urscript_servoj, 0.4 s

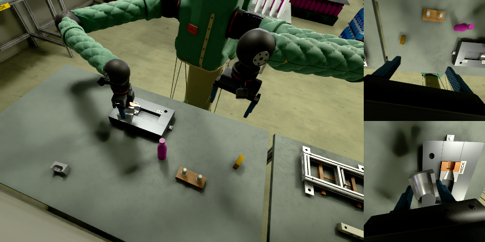R joints 84 36 -82 109 -94 95 -41, 725 -66 129, 1 0 -100, -92 -40 -1, 56. L joints 118 64 -100 118 108 -97 55, 641 331 326, 0 0 -100, 0 -100 0, 110. Torso joints 641. Base. Camera 1098 354 763, -57 -23 -79, -48 87 9
servoj([1.4647, 0.6282, -1.4343, 1.9029, -1.6464, 1.6641, -0.7149]) # right
rq_move(126) # right
servoj([2.0545, 1.1115, -1.7390, 2.0621, 1.8785, -1.7014, 0.9544]) # left
rq_move(0) # left
set_torso([0.641])
set_base([0.000, 0.000, 0.0000])

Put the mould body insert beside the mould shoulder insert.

servoj([1.4247, 0.6062, -1.4417, 2.0485, -1.6690, 1.6617, -0.3142]) # right
rq_move(149) # right
servoj([2.0540, 1.1101, -1.7393, 2.0610, 1.8780, -1.7011, 0.9546]) # left
set_base([0.000, 0.000, 0.0001])
